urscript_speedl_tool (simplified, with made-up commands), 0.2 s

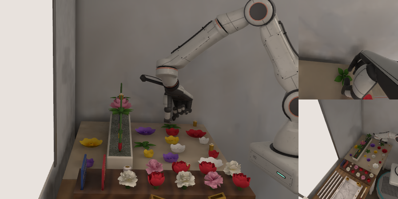R 126 526 1720, 0 100 0, 47 0 88, 13, tips 24 42 155, 25 91 157, 9 61 105, -14 58 94, -30 56 85. Base. Camera 553, 1 24 97, 100 -5 0

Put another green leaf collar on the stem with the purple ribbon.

speedl(in_tool([0.004, 0.000, 0.059, 0.00, 0.00, 0.00]), a=5)
rq_move(230)
set_thumb([0.000, 0.000, 0.000])
set_index([0.000, 0.000, 0.000])
set_middle([0.000, 0.000, 0.000])
set_ring([0.000, 0.000, 0.000])
set_little([0.000, 0.000, 0.000])
set_base([0.000, 0.000, 0.00])
